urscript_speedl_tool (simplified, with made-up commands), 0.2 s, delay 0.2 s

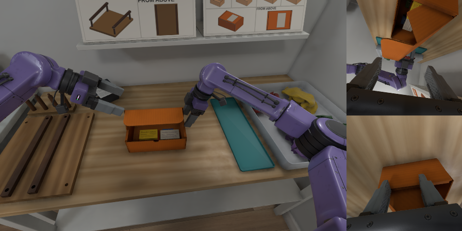R 56 490 465, -35 94 -3, 9 0 -100, 58. L -170 334 392, 78 60 16, -22 2 98, 88. Base. Head -7 46. Camera 1398, 0 71 70, 100 0 0

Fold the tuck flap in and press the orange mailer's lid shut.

right: speedl(in_tool([0.000, 0.000, 0.000, 0.00, 0.00, 0.00]), a=5)
right: rq_move(97)
left: speedl(in_tool([-0.069, -0.011, 0.101, -0.13, 0.47, 0.49]), a=5)
left: rq_move(17)
set_base([0.000, 0.000, 0.00])
set_head([0.00, 0.00])
